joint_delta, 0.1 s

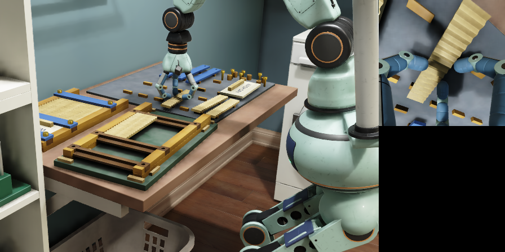R joints 20 26 113 7 32 -8, 397 -157 24, 0 0 -100, 95 -30 0, 39, tips 0 -29 133, 22 14 132, -22 14 133. Torso joints 186. Base. Camera 148 1351 550, 12 -92 -38, -99 -15 4

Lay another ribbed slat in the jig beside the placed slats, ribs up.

R499492501499506502485t500506498i499496499m500496499 B500500500
